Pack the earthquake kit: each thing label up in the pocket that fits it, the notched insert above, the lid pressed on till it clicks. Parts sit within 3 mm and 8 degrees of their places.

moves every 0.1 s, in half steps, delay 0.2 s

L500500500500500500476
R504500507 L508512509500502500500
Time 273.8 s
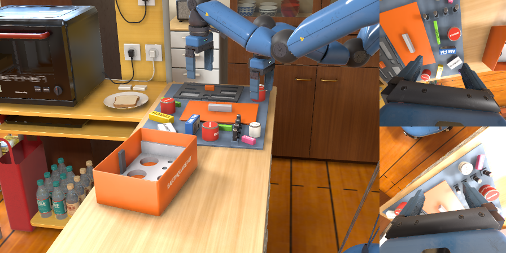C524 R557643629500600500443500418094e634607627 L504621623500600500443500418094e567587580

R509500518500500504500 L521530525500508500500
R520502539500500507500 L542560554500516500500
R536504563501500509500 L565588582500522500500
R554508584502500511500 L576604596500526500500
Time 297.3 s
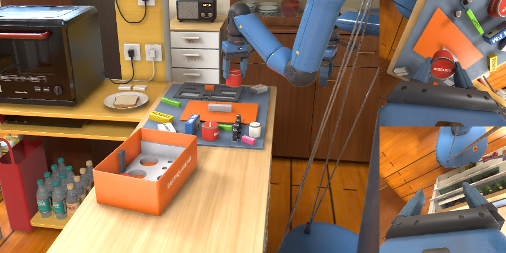C524 R625648674500600500457500409094e697586638 L533635651493599510405497469055e581609588

L418500391496500505500
L418500391493500504500
L416502392493500504500
L415502390492502503500
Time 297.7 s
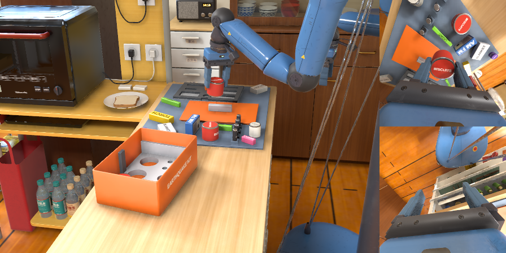C524 R625648674500600500457500409094e697586638 L516634627490599509405493469055e580610580

L415500390493502500500
L415500393493500497500
L414502392492500495500
L414504389494500494500
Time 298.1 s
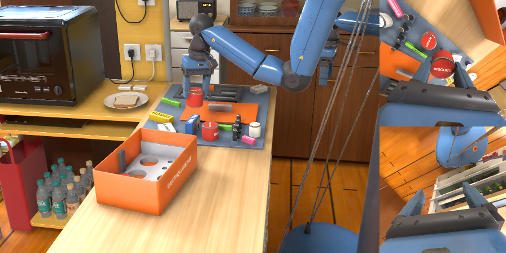C524 R625648674500600500457500409094e697586638 L500635607489599505405491471055e574609577

L415504390494500494500
L414502392496502493500
L416502395497502495500
L429502408498500497500
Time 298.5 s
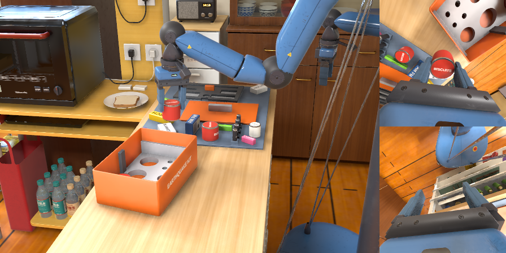C524 R625648674500600500457500409094e697586638 L479636580495600501404495471055e559605573

L445506429498500497500
L466528458498500497500
L484556479499500498500
L495580492
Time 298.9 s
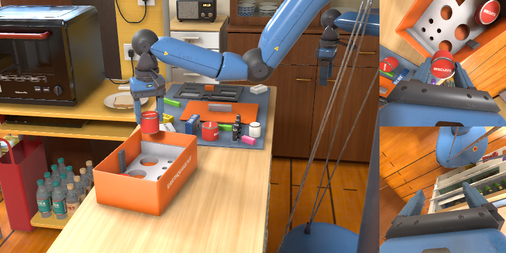C524 R625648674500600500457500409094e697586638 L465637563499600500404499472055e544597567

L499590498
L498576501500500500500
L498552501
L500526500
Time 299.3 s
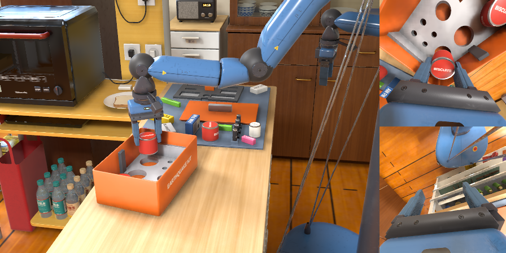C524 R625648674500600500457500409094e697586638 L464653561500600500404500472055e543597566

hold
hold
hold
hold
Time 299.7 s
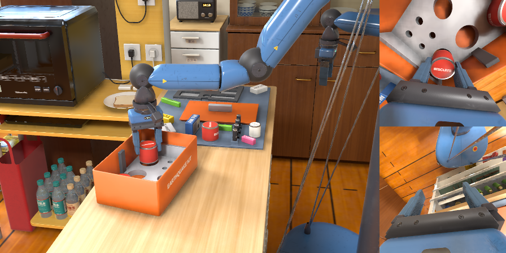C524 R625648674500600500457500409094e697586638 L463660561500600500404500472055e543596566

hold
L500502500
L500502500503502501500
L500504500
L500508500
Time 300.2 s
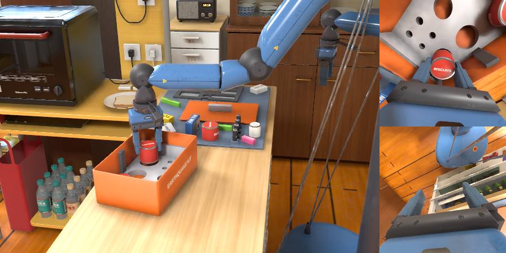C524 R625648674500600500457500409094e697586639 L463660561500600500404500472055e543596566

L501510502
L501510502
L500510500
L500510500
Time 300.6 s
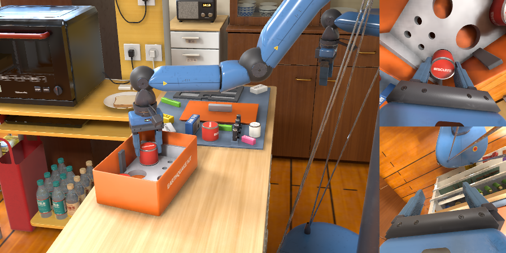C524 R625648674500600500457500409094e697586639 L463662561500600501404500473055e543596566

L500510500
L500510500
L500508500
L500510500
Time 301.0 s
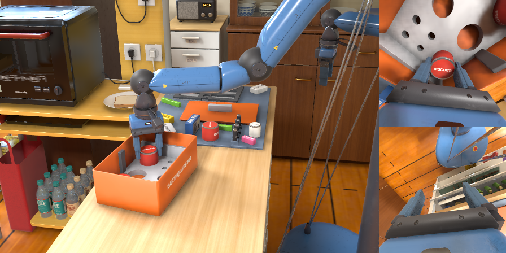C524 R625648674500600500457500409094e697586638 L463665561500600501404500473055e543596566

L500508500
L500504500
hold
hold
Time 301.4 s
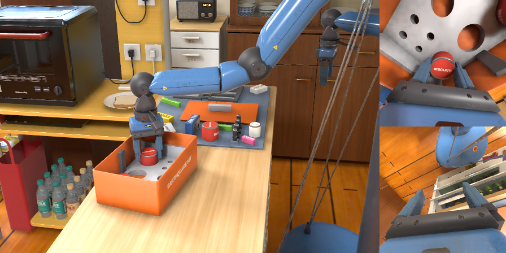C524 R625648674500600500457500409094e697586639 L463666561500600501404500473055e543596566

L500504500502500499510
L500502500500500500506
L500502500500500500500
hold
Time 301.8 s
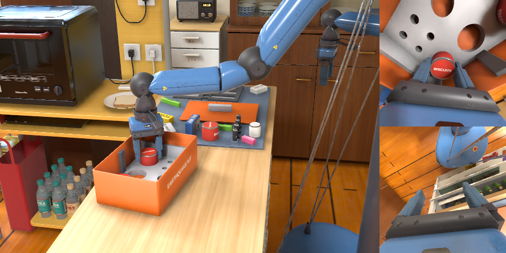C524 R625648674500600500457500409094e697586639 L463666561500600501404500473055e542596565

L500500500
hold
hold
hold
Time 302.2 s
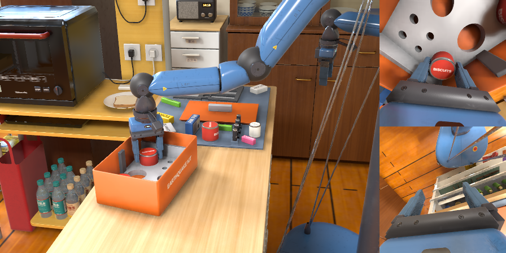C524 R625648674500600500457500409094e697586639 L463667561500600501404500473061e542596566

L502484499
L500464500
L500438500
L500418500
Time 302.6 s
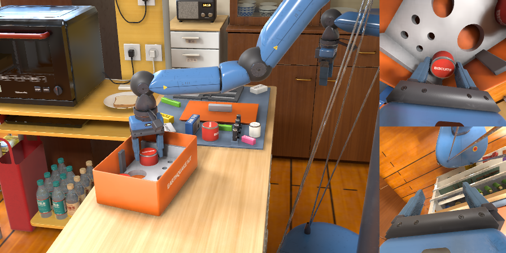C524 R625648674500600500457500409094e697586639 L463665561500600501404500473061e543596566

L504416502
L509430506
L524460523499498498500
L544484543499494498500
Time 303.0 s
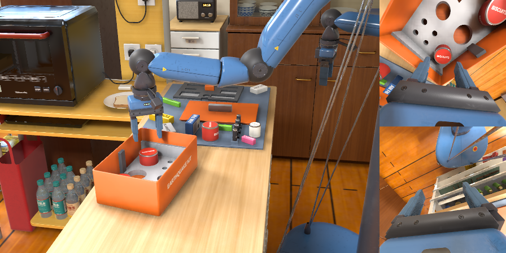C524 R625648674500600500457500409094e697586639 L464648562499600501404499473061e544597566

L567496564499492498500
L583498577500492500500
L592500584500490500500
L593502585502490499500
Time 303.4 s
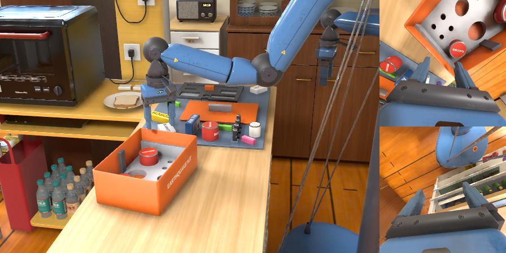C524 R625648674500600500457501409094e697586639 L475644572499600500405500468061e552601569

L593510585501490497500
L590522585501490497500
L585538581500490500500
L578548573500492500500
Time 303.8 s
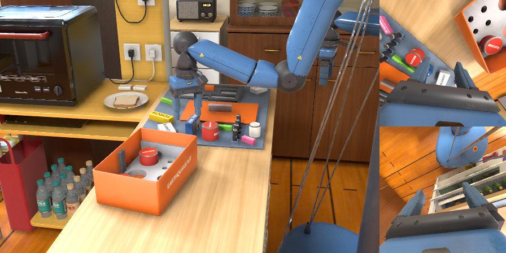C524 R625648674500600500457500409094e697586639 L493644588499600500408499462061e569608574

L559542555502494499500
L536528534502496499500
L517514515
L503506505
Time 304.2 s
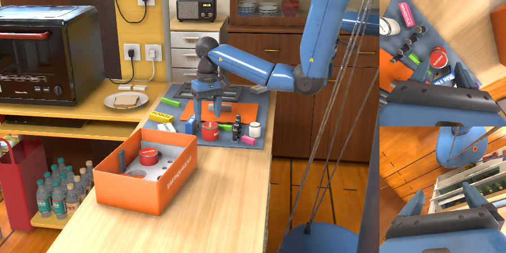C524 R625648674500600500458500409094e697586639 L511654604499600500410499456061e582611574

L499502503
hold
hold
hold
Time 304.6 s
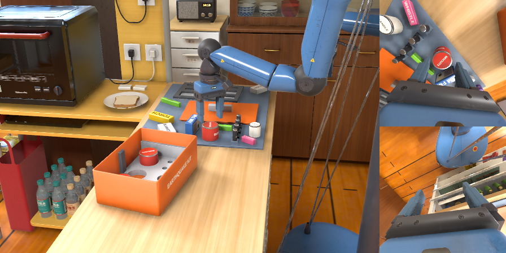C524 R625648674500600500457500409094e697586639 L512655606500600500410500456061e584611573

L500500500500500500509
hold
hold
hold
hold
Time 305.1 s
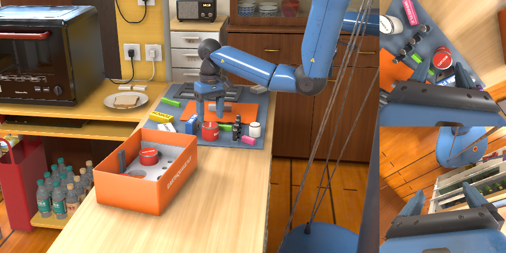C524 R625648674500600500457500409094e697586638 L512655606500600500410500456062e584611573

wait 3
L501512502
L502524503
L501536502
L498542501502500499500
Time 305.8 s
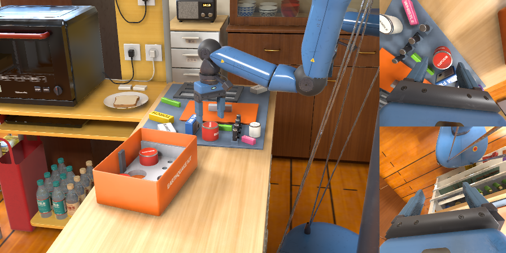C524 R625648674500600500457500409094e697586639 L512656606500600500410500456070e584611573

L500536500
L500522500500500500500
L500510500
hold
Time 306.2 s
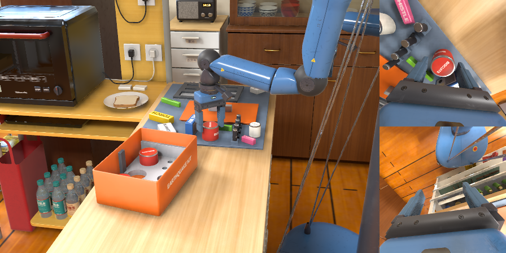C524 R625648674500600500457500409094e697586639 L512664606500600501410501456070e584611573

hold
L500500500500500500476
hold
hold
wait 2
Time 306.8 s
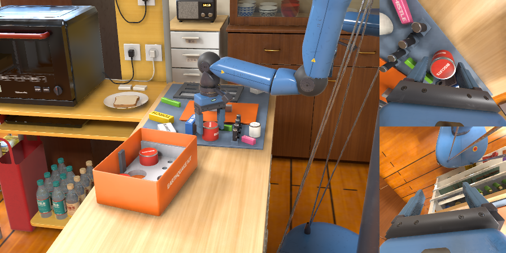C524 R625648674500600500457500409094e697586639 L512666606500600500410500456070e584611573

hold
hold
hold
L502480499501500502500
L500458496502500503500
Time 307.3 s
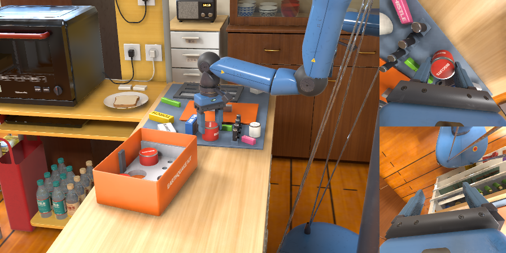C524 R625648674500600500457500409094e697586639 L512666606500600500410500456054e584611573

L487432484502500506500
L474410467503500508500
L452402440501498509500
L434408419501496509500
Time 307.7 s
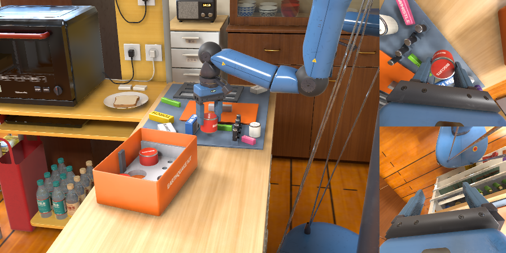C524 R625648674500600500457500409094e697586639 L511657605497600501410498456054e585611573

L422434408499496506500
L415462400498496504500
L411486398496496498500
L411498398496496493500
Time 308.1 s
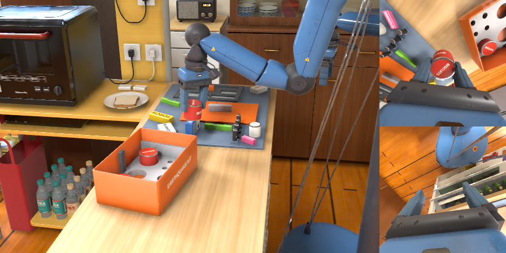C524 R625648674500600500457500409094e697586638 L495637586491600503412494454054e575610573

L411502398496496493500
L410504396497496495500
L411504398498496494500
L417508404500496496500
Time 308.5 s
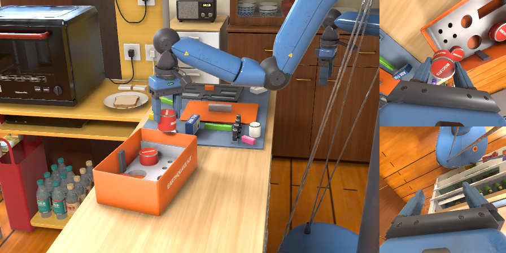C524 R625648674500600500457500409094e697586638 L476637564496600501413497451054e557604568

L429530420499496498500
L447556439
L469578463497498499500
L487586484
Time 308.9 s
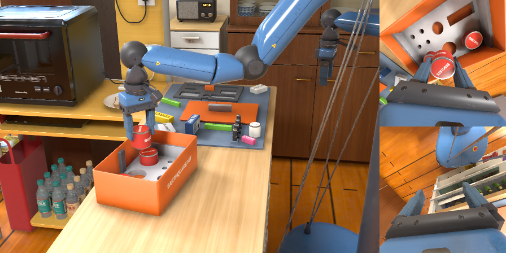C524 R625648674500600500457500409094e697586638 L459642545500600501414500449054e539593560

L497572495
L499546498501500502500
L500524500
L501508502
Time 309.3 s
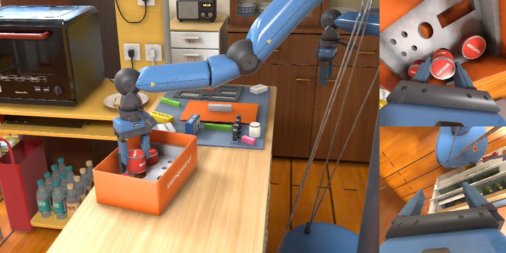C524 R625648674500600500457500409094e697586638 L456657542500600500414500448054e534588557

hold
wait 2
L499500503
L499502503
L499506503499500498500
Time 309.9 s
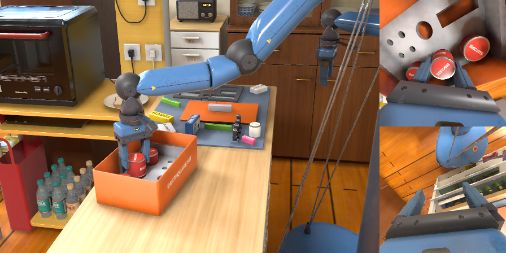C524 R625648674500600500457500409094e697586639 L456660542500600500414500448054e534588557

L499508503
L498508501
L500510500
L502512499
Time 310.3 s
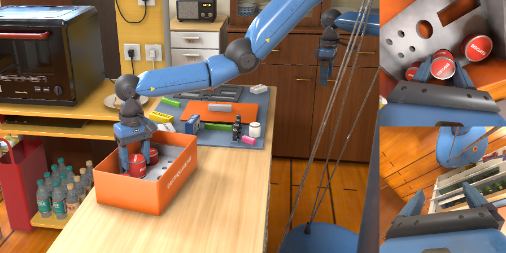C524 R625648674500600500457500409094e697586639 L456662542501600500414500448054e533587557

L500512500
L500510500
L500508500
L500510500
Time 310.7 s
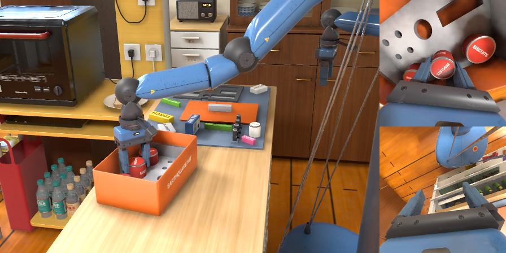C524 R625648674500600500457500409094e697586638 L456664542501600500414500448054e532586557

L500510500
L502506499
hold
L500506500
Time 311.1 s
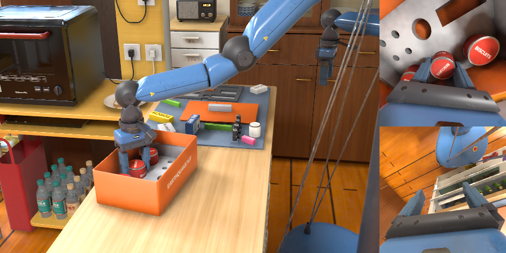C524 R625648674500600500457500409094e697586638 L456666542501600500414500448054e531586557

hold
hold
L499500498
hold
hold
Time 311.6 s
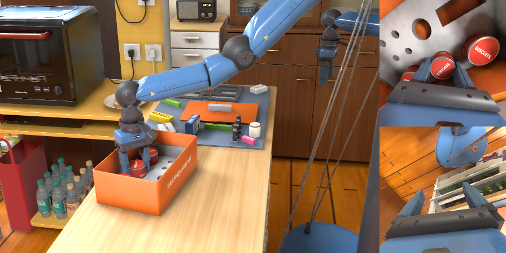C524 R625648674500600500457500409094e697586639 L456666542500600500414500448054e531585557

hold
L500498500
hold
hold
hold
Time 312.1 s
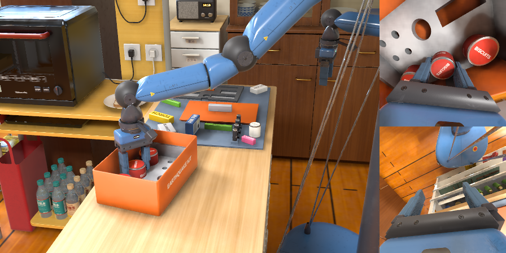C524 R625648674500600500457500409094e697586639 L456666542501600500414500448054e531586557

hold
L500500500500500500510
L501504502
hold
hold
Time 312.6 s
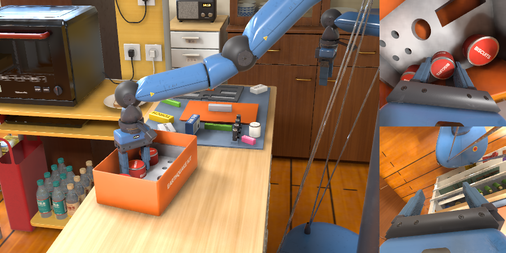C524 R625648674500600500457500409094e697586639 L456666542501600500414500448054e531585557

L500502500
hold
hold
hold
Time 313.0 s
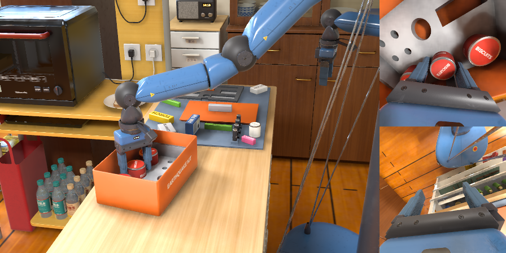C524 R625648674500600500457500409094e697586638 L456667542501600500414501448064e531585557

hold
L500484500
L500462500
L500434500
L503416501
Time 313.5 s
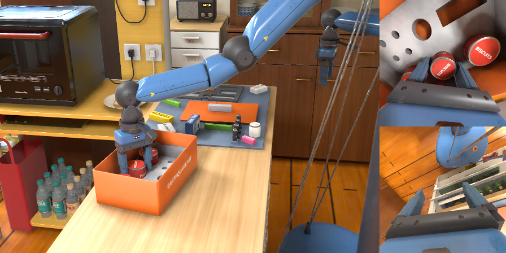C524 R625648674500600500457500409094e697586639 L456665542501600500414500448064e531586557

L508420505
L518440512
L540466529
L565490546
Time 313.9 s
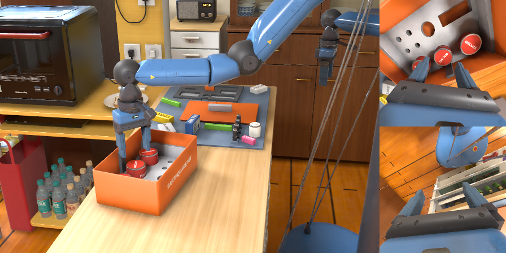C524 R625648674500600500457500409094e697586639 L457650543500600500414500448064e535589558

L588500562500498500500
L603500574
L609500577
L610502579501498502500
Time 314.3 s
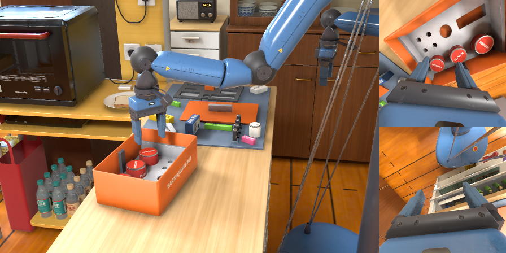C524 R625648674500600500457501409094e697586639 L467645550500600500415500448064e548599563

L609502577
L609502577
L607500578503498501500
L610502579
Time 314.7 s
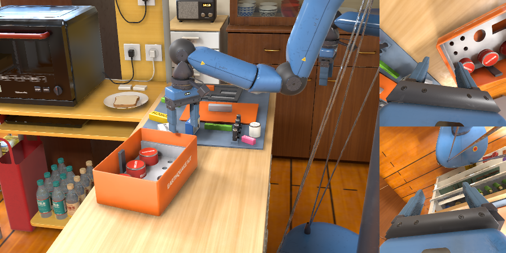C524 R625648674500600500457500409094e697586639 L493645569498600499415498447064e571609569

L610506579502498499500
L610514579501498497500
L609526577
L606536577502498496500
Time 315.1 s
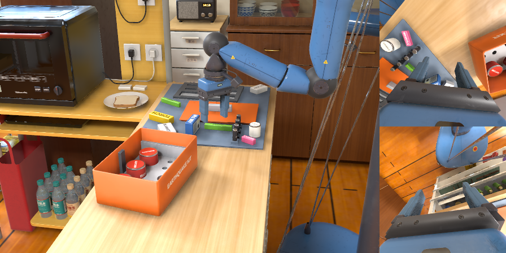C524 R625648674500600500457501409094e697586639 L514645583497600500416498446064e593612569

L600542571
L588542562501498497500
L564532544
L539520527501500497500
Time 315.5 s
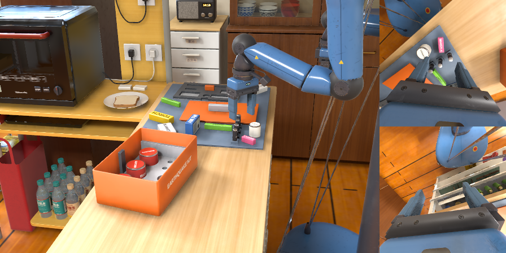C524 R625648674500600500457500409094e697586639 L540652602498600500417499445064e607610561

L518510512
L505504504
L501502502
hold
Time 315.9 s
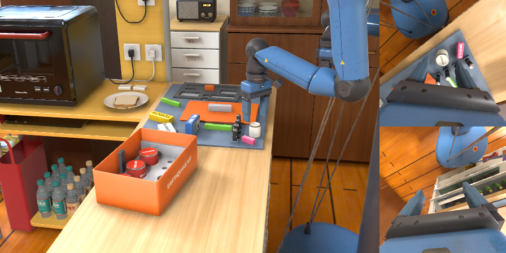C524 R625648674500600500457500409094e697586639 L550657608499600499417499444064e608610556

hold
L500510500502500499488
L500522500
L500534500
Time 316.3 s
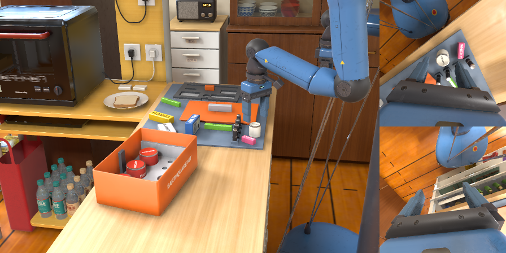C524 R625648674500600500457500409094e697586638 L550657609500600500417500444064e608610556

L500538500
L500530500
L501520502
L501510502
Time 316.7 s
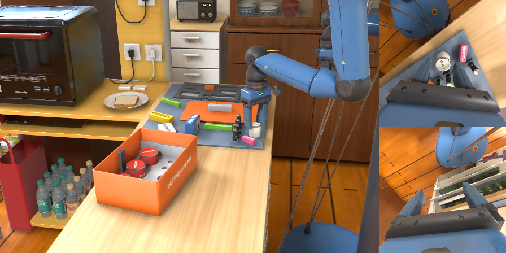C524 R625648674500600500457500409094e697586638 L550664609501600500417501444052e609610555

L500502500
hold
hold
L500500500500500500475
hold
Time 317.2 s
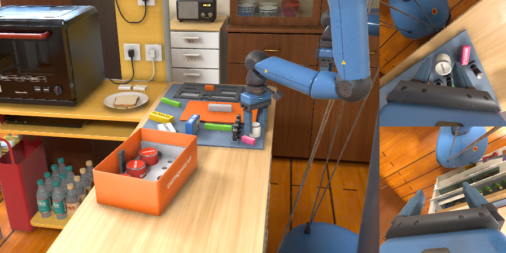C524 R625648674500600500457500409094e697586639 L550666609500600500417500444052e609609555

hold
hold
hold
hold
hold
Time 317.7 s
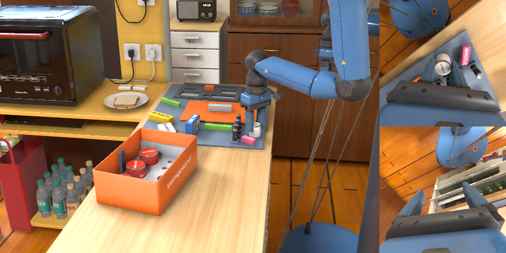C524 R625648674500600500457500409094e697586639 L550666609500600500417500444037e609609555

hold
L500482500503500501500
L499458498505500504500
L495430492503500505500
L485410481503500505500
L465402461503498508500
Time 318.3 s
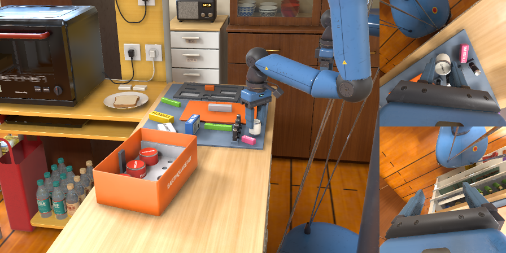C524 R625648674500600500457500409094e697586639 L550664609500600502417501444037e610609554

L443406441501498509500
L425430424500498512500
L412458411499496513500
L406480406497496509500
